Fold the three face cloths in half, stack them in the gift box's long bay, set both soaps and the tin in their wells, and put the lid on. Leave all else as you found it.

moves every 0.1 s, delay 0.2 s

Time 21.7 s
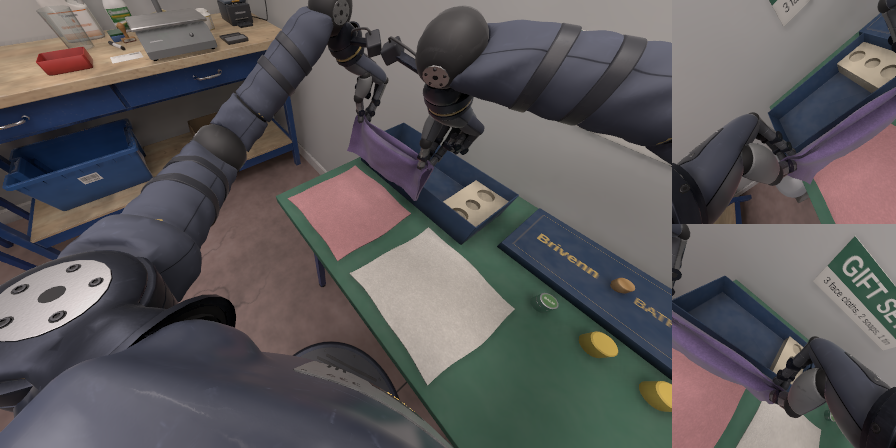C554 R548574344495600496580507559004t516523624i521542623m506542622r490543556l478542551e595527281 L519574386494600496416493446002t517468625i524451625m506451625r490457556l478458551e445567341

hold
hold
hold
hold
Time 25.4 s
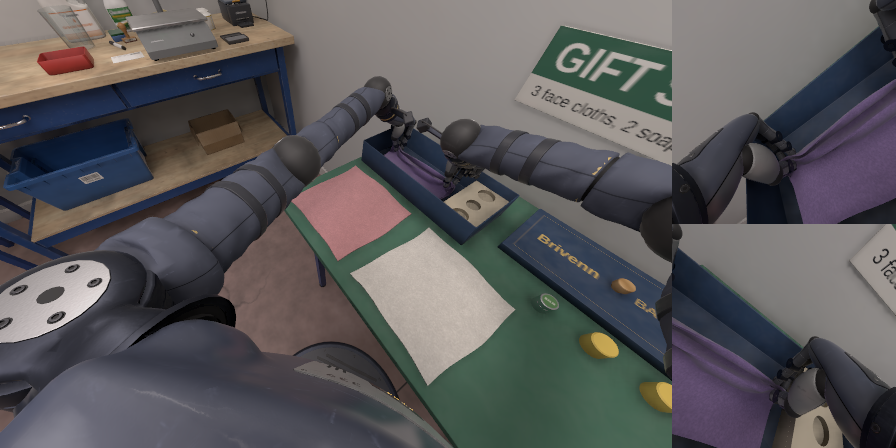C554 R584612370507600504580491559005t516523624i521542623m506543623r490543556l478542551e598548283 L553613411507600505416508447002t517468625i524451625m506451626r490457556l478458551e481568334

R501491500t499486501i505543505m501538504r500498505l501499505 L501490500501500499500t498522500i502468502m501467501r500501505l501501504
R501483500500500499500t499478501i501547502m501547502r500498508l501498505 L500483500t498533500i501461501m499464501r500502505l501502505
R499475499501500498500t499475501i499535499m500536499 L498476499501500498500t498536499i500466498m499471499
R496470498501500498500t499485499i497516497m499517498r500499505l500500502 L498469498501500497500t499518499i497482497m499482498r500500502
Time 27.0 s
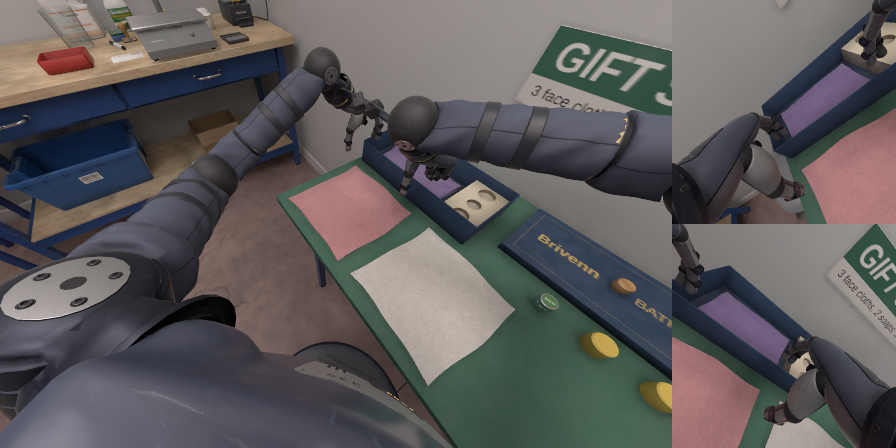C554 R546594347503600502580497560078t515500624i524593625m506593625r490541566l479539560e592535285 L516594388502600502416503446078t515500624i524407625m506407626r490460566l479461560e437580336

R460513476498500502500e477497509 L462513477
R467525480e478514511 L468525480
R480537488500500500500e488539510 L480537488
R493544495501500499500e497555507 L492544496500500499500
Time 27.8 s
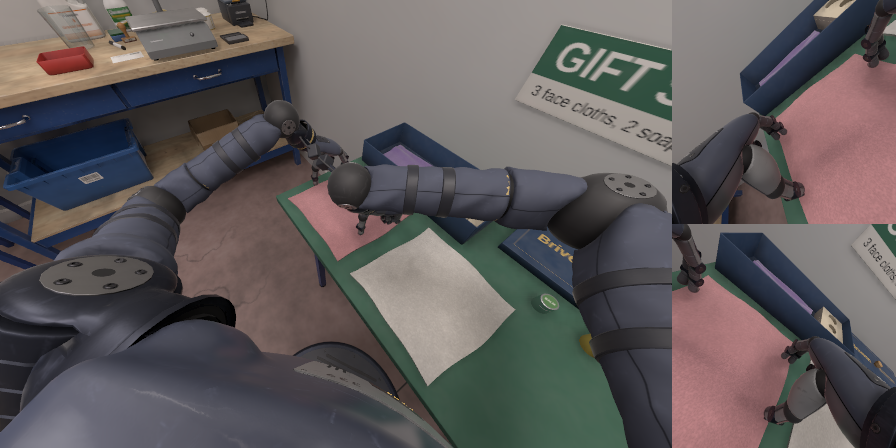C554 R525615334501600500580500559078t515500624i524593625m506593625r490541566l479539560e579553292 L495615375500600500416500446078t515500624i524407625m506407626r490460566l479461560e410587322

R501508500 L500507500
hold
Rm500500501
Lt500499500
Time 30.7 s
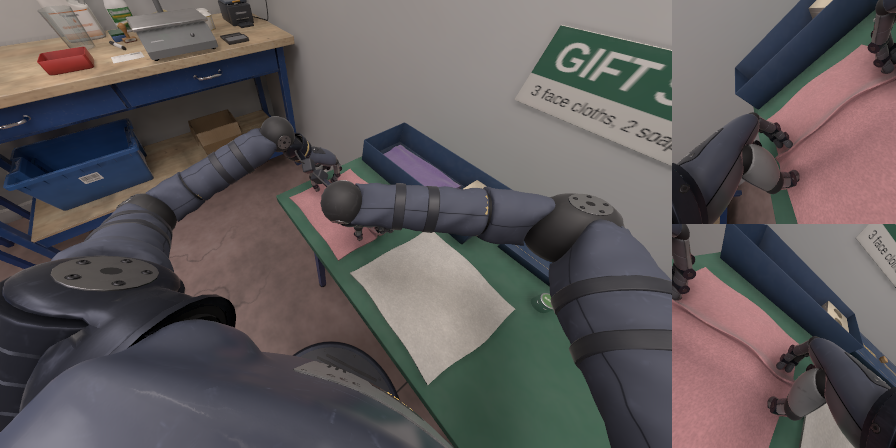C554 R522620332501600501580498559043t515514624i524570626m507574625r490541566l479539560e577562293 L493620374501600502416502446037t515482625i524435626m507425626r490460566l479461560e406589318

R498503498t500506500i499493500m499494500 L498503499
R498503498t500506500i500493500m500494500 L497503499i500508499m500505500
R498503498t500507500i500492500m500494500 Lt500495500i500503499m500505500
Rt500507500i500497499m500493499 L497503499m500505500
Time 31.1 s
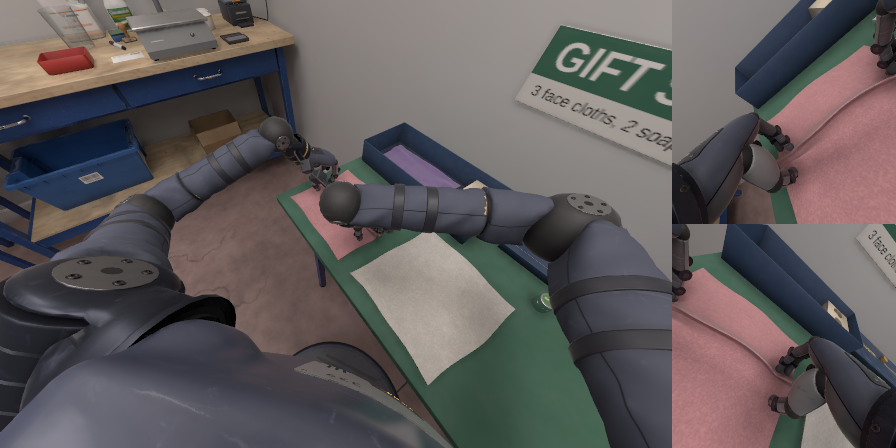C554 R521620332501600501580498559036t515516625i524565626m506570626r490541566l479539560e576562293 L492620373501600502416502446027t515478624i524440627m506432625r490460566l479461560e406589318

R497504498t500508499m500493499 L497503499t500495500i499501499m500505500
Rt500508499m500493499 L497503499t500494500m500506500
R498503498t500508499m500493499 L497503499t500494500m500506499
R498503498t500502500m499496499 Lt500493500m500507499
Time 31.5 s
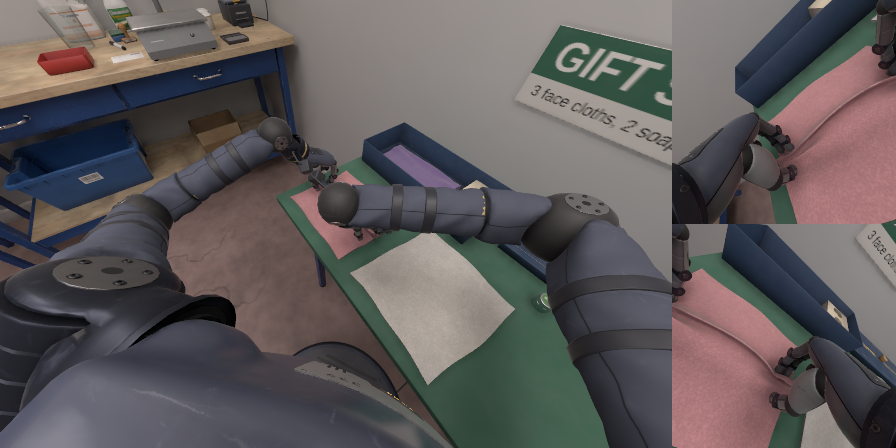C554 R521620331501600501580498559029t515520625i524563626m507565626r490541566l479539560e576562293 L491620373501600502416502446022t515475624i525441626m506435626r490460566l479461560e405589318

Rt501513498i499492498m499493497r500500498l500500499 L497503499t500493499m500502499
R498503498t502524493i498486495m499488494r500500497l500500497 Lt500492499
Rt504532488i497483493m499484492 Lt500492499
Rt503527489i497487495r500500497
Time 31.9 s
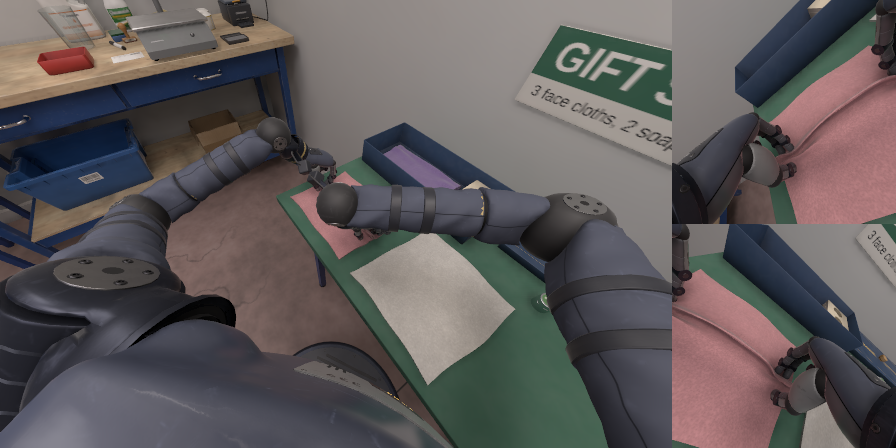C554 R520620331501600501580498559019t515526624i524559625m506560625r490541566l479539559e575562293 L491620373501600501416502446016t515470625i524441626m507438626r490460566l479461560e404588317

Rt503522491m499490496r500500497l501501498 Lt500497499i499503499
Ri498488496l501501498 Lt501486495i498509497m499508497r500500499l500500499
Rt503522491i498487495m499489496r500500497l501501498 Lt503474490i497515494m499513494r500500497l500500497
Rt503523490i498486495m500488495l500500498 L498503500t504468486i497518493m499516493l501500497
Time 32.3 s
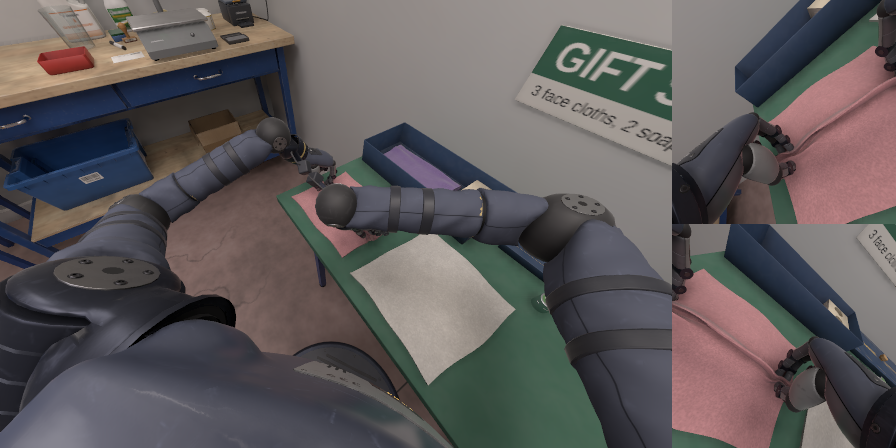C554 R520620330501600501580498559004t515536622i522555624m506554623r490540562l479540556e575563293 L491620372501600501416502446014t515468625i524441626m507437626r490460566l479461560e404588317

R500502499t503524490i497485495r500501497l500500498 Lt503472487r500500497
R499502499t503525489m499488494l500500498 Lr500500497l501499497
Rt503527489i497485494m498488494r500501497l500501498 Lt502472487
Ri497485494 Li495515494m498513494r500500497
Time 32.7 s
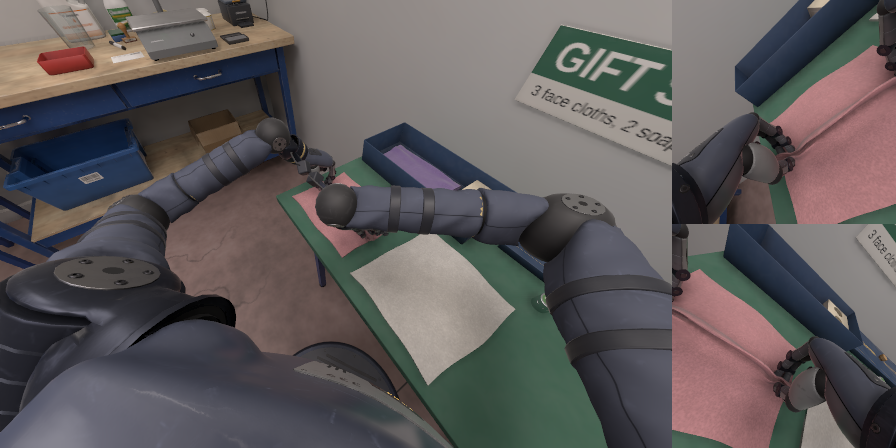C554 R520620330501600501580498559003t516535623i523553625m508553623r490541559l479540553e575562293 L490620373501600501416502446004t517463624i525445625m507442624r490460562l479461557e404588317

Rm499487494r500501498l500501499 Lr500499497l500500498
Rt502528488i495484494l500501499 Lt502471487l500500498
Rt503529488m496486494r500501499 Li496516493r500499497l500500498
Ri495484493r500501499 Lm500513494l500499498
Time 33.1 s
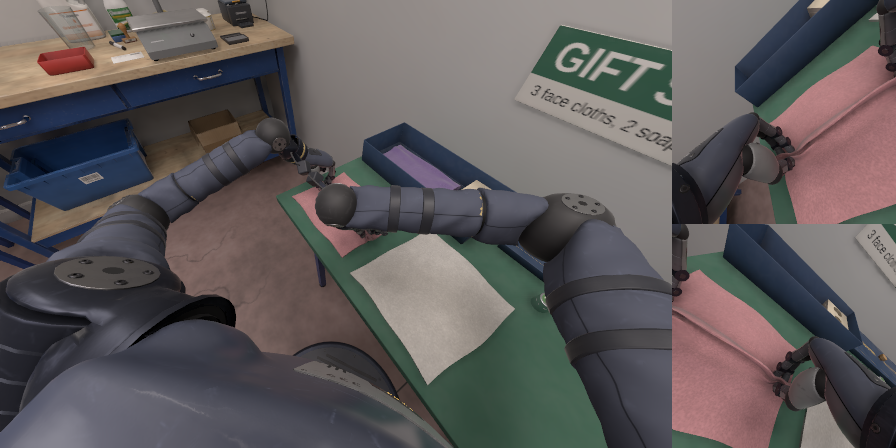C554 R520620330501600501581498559002t516535623i524552625m509552624r490542557l478541551e575562293 L490620372501600501416502446004t516463624i524445625m505443624r490459559l479460554e404588317

R499501499t503531487i494484493m496486493 L499500500
R499494500499499501500m497485492 L499494501499500501500r499499499
R500487501 L500487501499500502500t502470486l500499499
R502480501498500501500t502532486 L502480502499500502500r499499499
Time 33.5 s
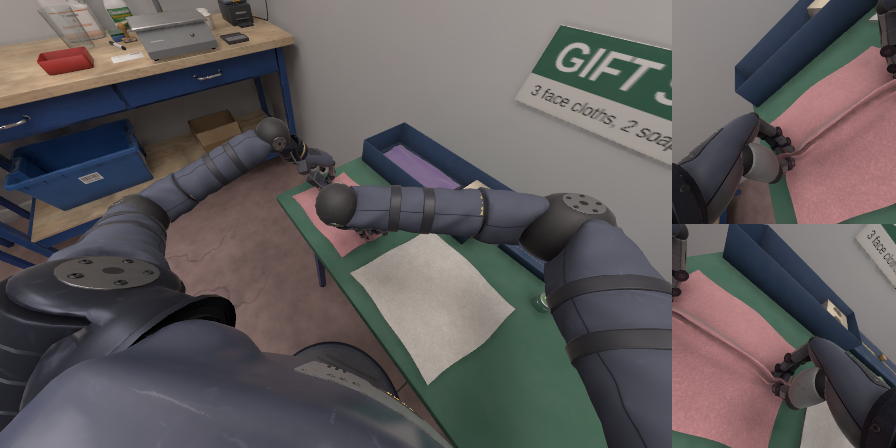C554 R520620330501600501580498559001t517534624i528549625m509552625r490543556l478542551e575562293 L490620372501600501416501446003t517463624i524445625m505444624r490459557l479459551e404588317

R504475501498500502500i492486494m498485492 L503475501499500502500r500499499
R505470502498500503500 L504470503498500502500
R505466502498500503500e508468499 L505465504498500503500e508494510
R506462503498500503500t504533485i494484492m499485491e508455497 L505462505498500504500e518485518
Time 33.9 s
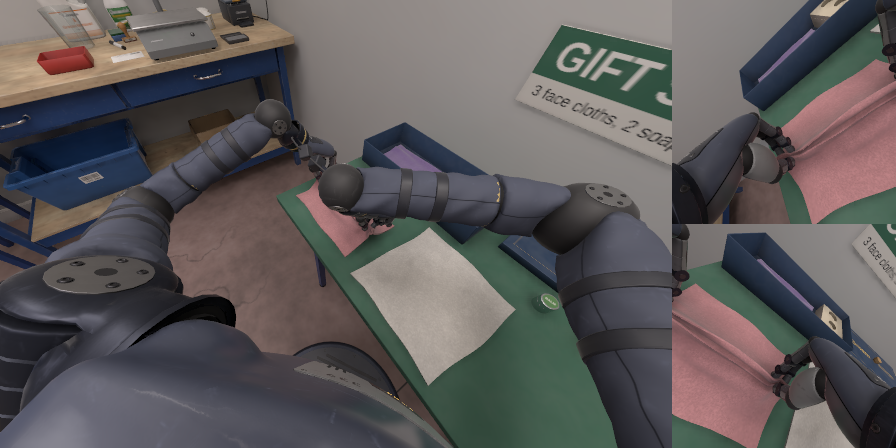C554 R521610331499600499580502560001t515534624i526549625m506551625r490543556l478542551e577558293 L491611373498600499416498446003t517463624i525445625m505444624r490458556l478458551e406586320

R507460503497500503500i494483492e509452494 L506460505497500504500
R507459503497500504500e508453491 L506459505497500504500
R510460505497500503500e507453488 L509460507498500504500
R517462508498500502500e510457485 L516462510499500503500
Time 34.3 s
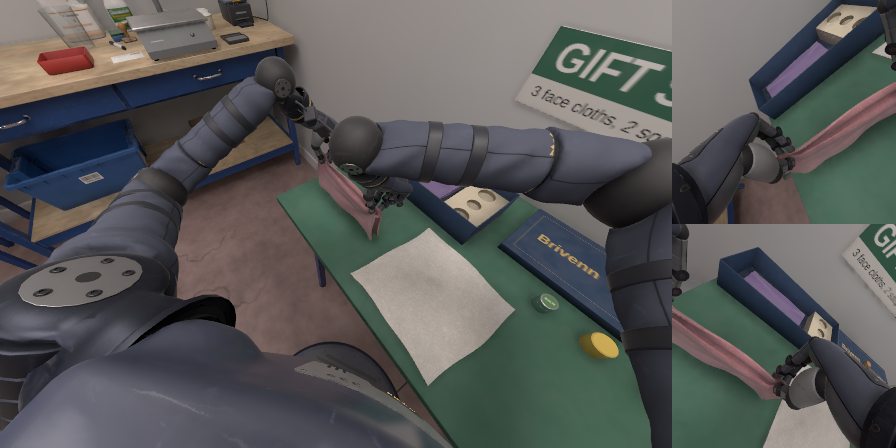C554 R523594332494600495580508559001t514534624i524550626m505550625r490543556l478542551e580542292 L493594374493600495416492446003t517463624i525446625m505444624r490457556l478458550e414580327

R524467512e514471485 L524467514
R534476516500500500500 L532475518500500500500i495516493m500512494
R539484519501500499500 L537483520501500499500
R540489520501500498500 L538488521502500498500i496517493
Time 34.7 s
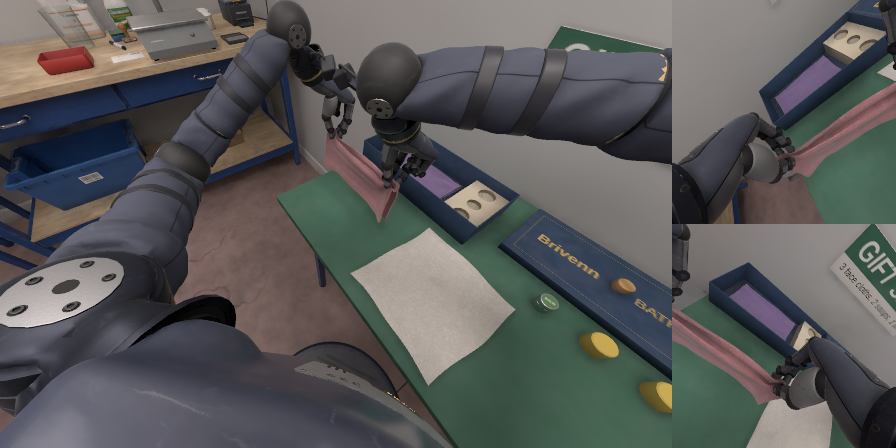C554 R531579336491599494580511559001t515534624i525549625m505550625r490543556l478542551e585524286 L502579379490599494416488447003t517463624i524446625m505445624r490457556l478458550e426572336

R535493516501500497500 L533492519502500498500
R526496511 L524495514502500498500
R516497507501500498500 L514498509
R508499503 L505499505
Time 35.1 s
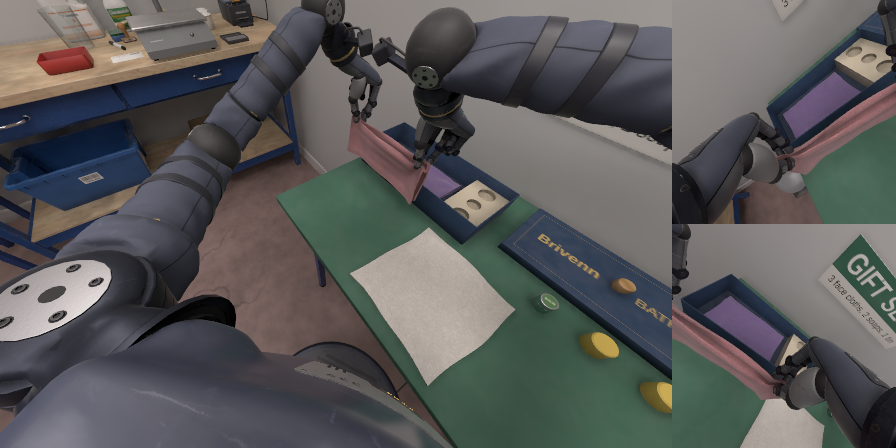C554 R546574344493600495580508559001t515534624i525549625m505550625r490543556l478542551e592523281 L517574387493600494416491447003t516463624i522446626m505445624r490457556l478458550e442567340

hold
hold
L499501501
hold
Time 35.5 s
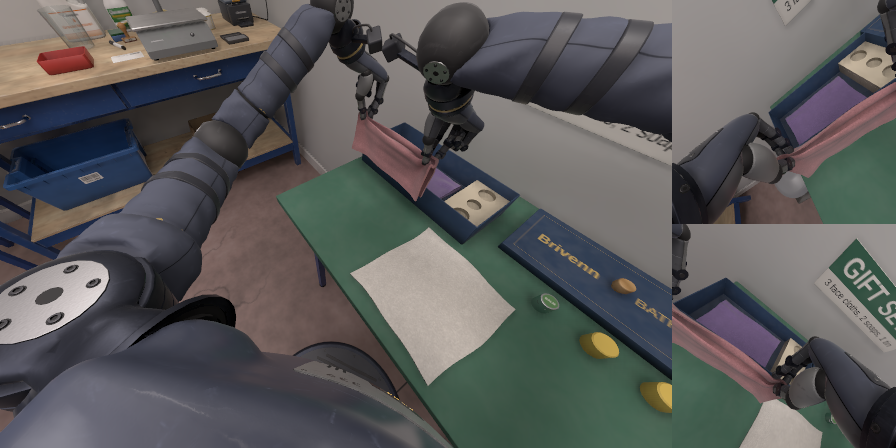C554 R549573346494600496580507559001t515534624i525549625m505550625r490543556l478542551e593522280 L519574388494600495415492447003t516463624i522446626m506445624r490457556l478458550e446565341

hold
hold
hold
R508501504 L505500506501499500500
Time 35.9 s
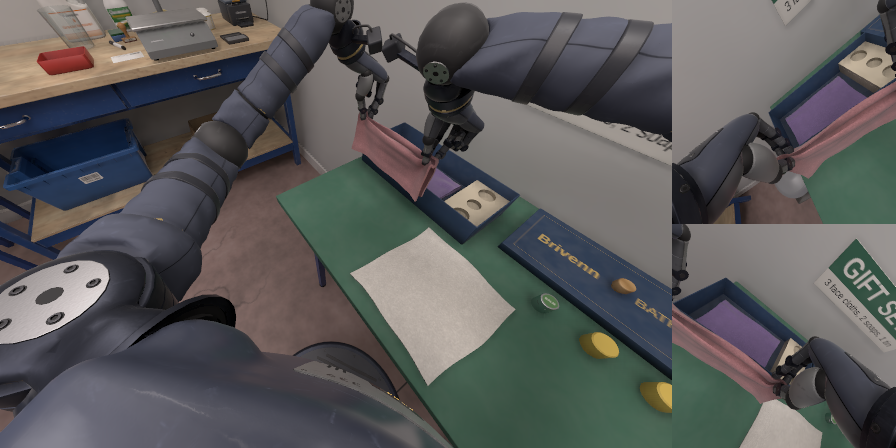C554 R549573346494600496580507559001t515534624i525549625m505550625r490543556l478542551e593522280 L519574388494600496416492447003t516463624i522446626m506445624r490457556l478458550e446565341

R516501509500500499500 L513500511501499499500
R526502516 L523501517501500499500
R533502521501500499500 L530502522501500499500
R536504524501500498500 L533503525502500499500
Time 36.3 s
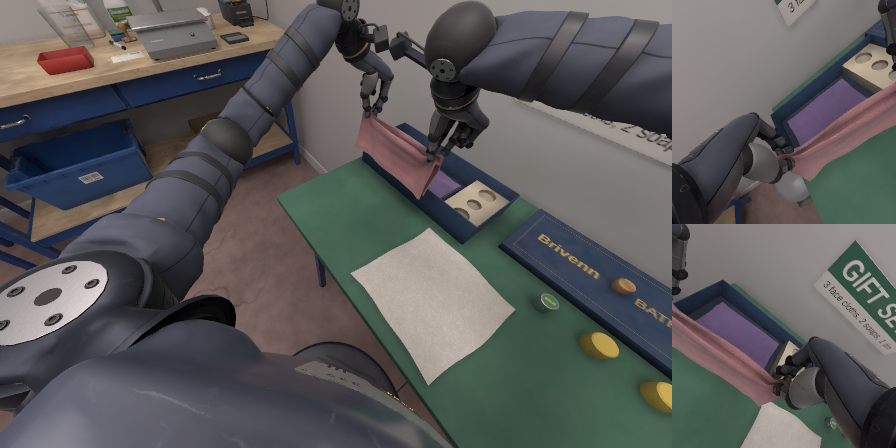C554 R553573349495600496580506559001t515534624i525549625m505550625r490543556l478542551e594523280 L523574391495600496416493446003t516463624i522446626m506445624r490457556l478458550e449565341

R535507522501500498500 L531507523502500499500
R523518514501500498500 L520518516502499498500m500512494
R510530506502500497500m499485491 L507529507503499498500
R500537500 L497536502503500498500
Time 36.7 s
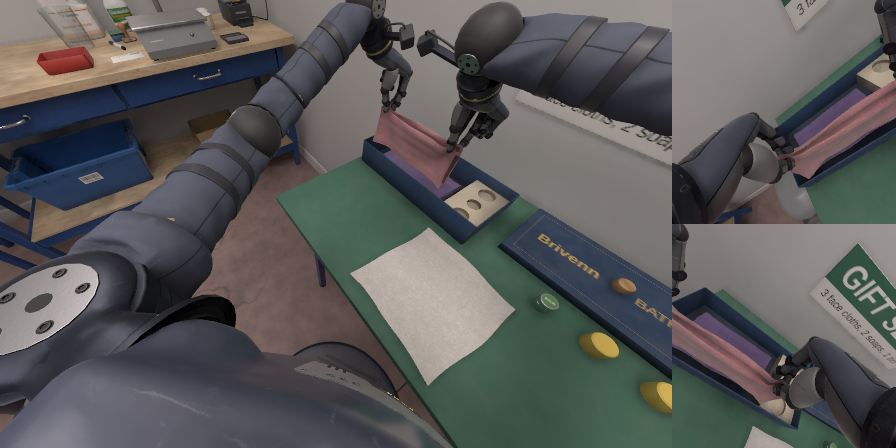C554 R567575358497600498580504559001t515534624i525549625m505550625r490543556l478542551e597525279 L537576400496600497415495447003t516463624i522445626m506445624r490457556l478458550e463559341

R497536497501500498500 L494536500502500498500t503469486
R502533499501500497500t504534485m498484491 L499534502502500498500
R509530504501500497500 L507530506502500498500i498518492
R515526508501500498500 L513525510502500498500m498513493
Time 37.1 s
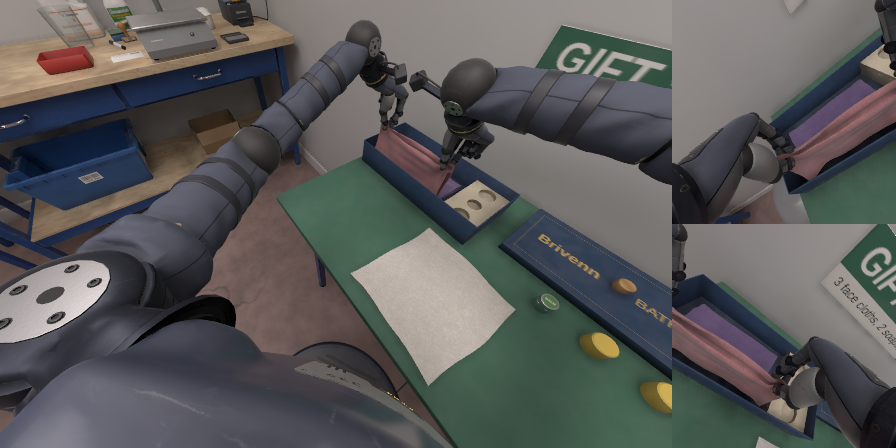C554 R567590358500600500580501560001t515534624i525549625m507550625r490543556l478542551e598532281 L537590400499600500415499447003t516463624i522445626m507445624r490457556l478458550e462568340

R518523510502500498500 L515521512502500498500t502468485
R518519511502500497500 L516519512502500498500i491514494
R517518511502500497500 L516518511502499498500i491515494
R517518511 L515516511502499497500
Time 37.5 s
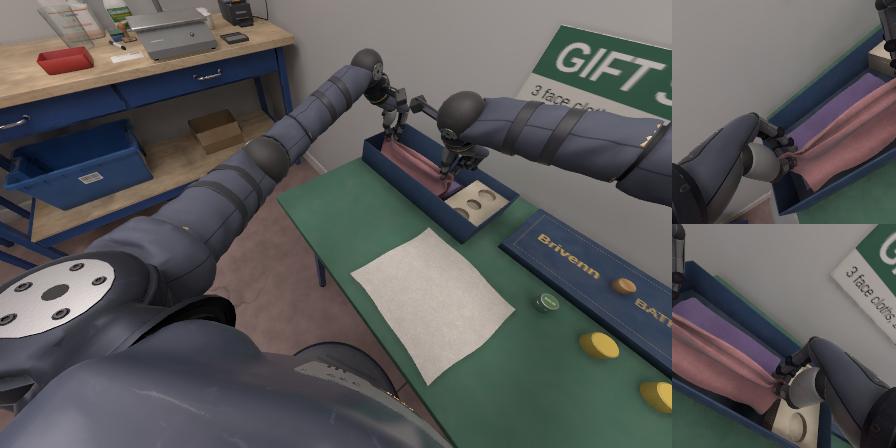C554 R573600362503600502580497560001t515534624i525550626m506550625r490543556l478542551e599537282 L543600405502600502415503447002t519463625i529448625m506446624r490457556l478458550e465572338

R517518510501500498500 L514515511502500497500i493517493
R514515508502500497500 L513513510502500498500m499512494
R511512506 L510511508502500499500i494518492
R508508503 L505506505
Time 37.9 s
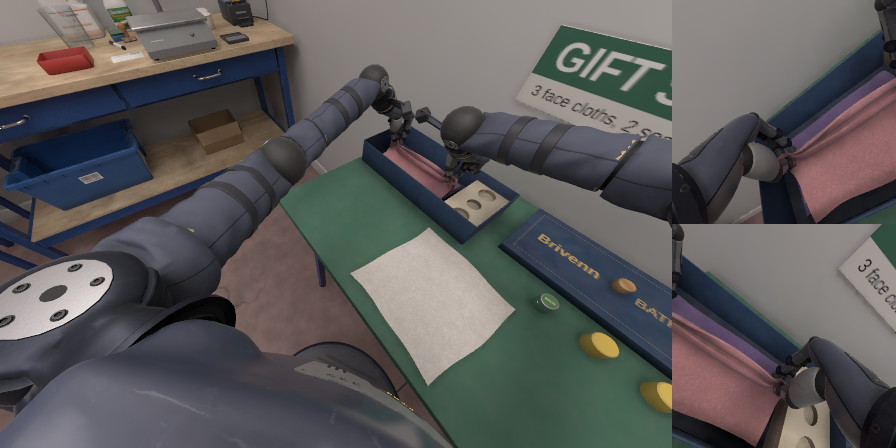C554 R580606367505600504580493559001t515534624i525550626m506550625r490543556l478542551e598542282 L550607409506600504416507447002t518463625i524446626m506446624r490457556l478458550e474571336

hold
hold
R501501499500500499500
Rt504533486i494484492m499484491
